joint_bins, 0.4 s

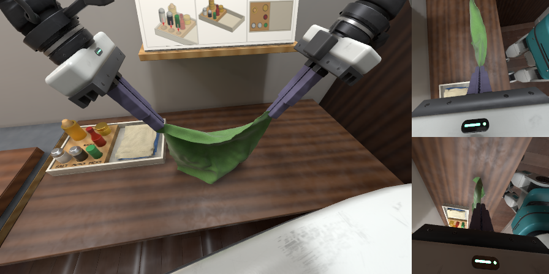R joints 103 81 -75 117 122 -93 142, 359 -273 1076, 7 44 -90, -99 16 -1, 2. L joints 92 28 -66 99 -72 91 -24, 408 0 1079, -8 -44 -90, -98 17 0, 2. Torso joints 339. Base. Head -19 49. Camera 144 -25 1305, 62 -21 -75, -32 -95 0

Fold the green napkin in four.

135 127 137 121 139 118 134 0 136 126 136 123 138 134 131 9 128 128 128 128 128 128
